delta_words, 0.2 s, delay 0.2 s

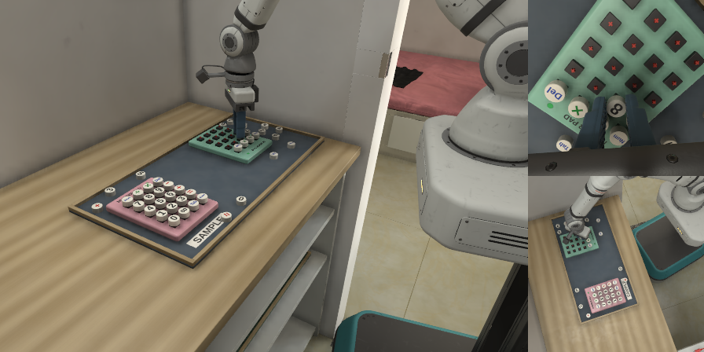R -44 431 943, 1 100 0, -29 0 96, 19. Base. Camera 482, 2 51 86, 100 -4 0

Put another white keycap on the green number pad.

R down 1 open 11
